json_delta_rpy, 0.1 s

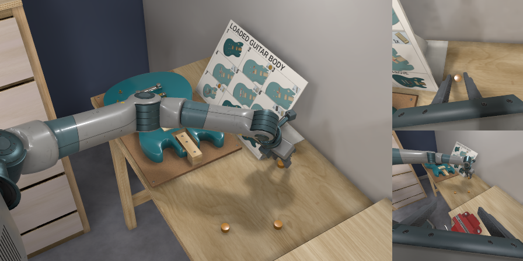R 551 -69 368, 14 73 -67, 98 -21 -3, 128. L 793 513 31, 35 30 -89, 65 -76 0, 37. Base. Camera 491 -440 1101, 2 72 -70, 100 -4 -1

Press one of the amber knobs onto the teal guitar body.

{"left": {"position": {"x": 0.0, "y": -0.1, "z": -2.3}}}
